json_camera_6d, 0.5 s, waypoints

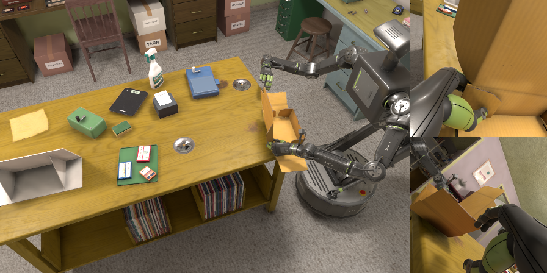R 365 -286 1910, -22 98 0, 4 1 -100, 58, tips 15 10 124, 23 83 126, 6 83 125, -9 40 66, -21 39 59. L 361 22 1713, -21 -31 93, 97 -22 14, 4, tips 15 -37 123, 23 -56 124, 6 -56 124, -11 -43 56, -22 -41 51. Base. Camera 2125, -3 -65 -76
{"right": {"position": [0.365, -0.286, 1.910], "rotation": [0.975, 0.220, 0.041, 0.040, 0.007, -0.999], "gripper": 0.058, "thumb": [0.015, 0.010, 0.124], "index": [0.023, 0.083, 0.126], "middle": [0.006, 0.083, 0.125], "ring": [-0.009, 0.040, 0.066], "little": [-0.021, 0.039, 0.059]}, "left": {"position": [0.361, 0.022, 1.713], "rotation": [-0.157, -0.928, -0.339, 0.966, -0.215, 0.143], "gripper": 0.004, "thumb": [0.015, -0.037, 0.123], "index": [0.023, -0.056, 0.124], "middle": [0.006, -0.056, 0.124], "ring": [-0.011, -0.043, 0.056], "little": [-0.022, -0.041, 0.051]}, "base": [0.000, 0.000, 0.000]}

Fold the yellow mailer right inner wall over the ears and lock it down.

{"right": {"position": [0.363, -0.268, 1.940], "rotation": [0.976, 0.219, -0.006, 0.005, -0.047, -0.999], "gripper": 0.058, "thumb": [0.015, 0.010, 0.124], "index": [0.023, 0.083, 0.126], "middle": [0.006, 0.083, 0.124], "ring": [-0.009, 0.040, 0.066], "little": [-0.021, 0.039, 0.059]}, "left": {"position": [0.360, 0.023, 1.715], "rotation": [-0.216, -0.910, -0.354, 0.922, -0.309, 0.234], "gripper": 0.000, "thumb": [0.014, -0.056, 0.116], "index": [0.021, -0.045, 0.120], "middle": [0.006, -0.048, 0.121], "ring": [-0.011, -0.043, 0.055], "little": [-0.021, -0.041, 0.051]}, "base": [0.000, 0.000, 0.000]}
